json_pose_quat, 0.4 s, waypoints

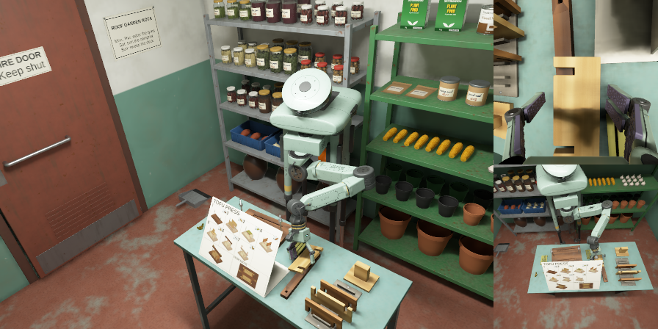R 658 181 837, 32 24 -92, -20 -93 -32, 100. Base. Camera 1753 653 2105, -71 -46 -53, -49 86 -10
{"arm": {"position": [0.658, 0.181, 0.837], "rotation": [0.144, -0.971, 0.123, -0.144], "gripper": 0.100}, "base": [0.000, 0.000, 0.000]}

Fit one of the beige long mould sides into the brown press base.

{"arm": {"gripper": 0.055}}
